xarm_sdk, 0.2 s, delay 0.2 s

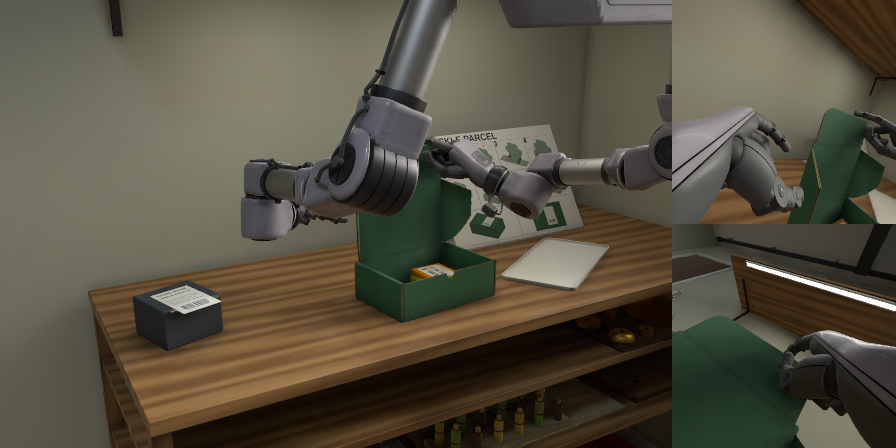R 469 -59 249, 89 37 -26, 17 26 95, 0, tips 33 78 95, 26 110 121, 5 40 64, -11 37 59, -27 36 54. L 441 181 199, 4 -90 -43, -92 13 -36, 29, tips 15 -16 124, 23 -77 125, 5 -44 74, -11 -40 66, -27 -38 59. Base. Camera -658 817 525, 83 -48 -27, -51 -86 -3
right.set_servo_cartesian([469.4, -58.9, 248.7, 105.6, 9.8, 115.0])
right.set_gripper_position(0)
right.move_thumb(32.6, 78.3, 94.6)
right.move_index(26.5, 110.1, 121.0)
right.move_middle(5.0, 40.1, 63.8)
right.move_ring(-11.2, 37.2, 59.0)
right.move_little(-26.9, 36.4, 54.0)
left.set_servo_cartesian([441.4, 180.5, 199.3, -140.4, -55.7, -132.3])
left.set_gripper_position(257)
left.move_thumb(15.2, -16.4, 124.0)
left.move_index(23.2, -77.2, 125.4)
left.move_middle(5.0, -43.6, 74.2)
left.move_ring(-11.3, -40.2, 65.8)
left.move_little(-27.1, -37.7, 59.2)
base.move(0.0, 0.0, 0.0)

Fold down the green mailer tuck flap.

right.set_servo_cartesian([468.6, -58.4, 246.5, 105.5, 9.8, 114.9])
right.move_thumb(32.5, 78.2, 94.6)
right.move_index(26.0, 110.0, 121.0)
right.move_middle(5.0, 40.1, 63.7)
right.move_ring(-11.1, 37.2, 59.5)
right.move_little(-26.6, 36.5, 53.9)
left.set_servo_cartesian([441.6, 180.7, 199.5, -140.4, -55.7, -132.4])
left.set_gripper_position(253)
left.move_thumb(15.5, -16.6, 124.4)
left.move_middle(5.0, -43.7, 73.4)
left.move_ring(-11.5, -40.5, 65.6)
left.move_little(-27.1, -37.8, 59.2)
base.move(0.0, -0.1, 0.0)
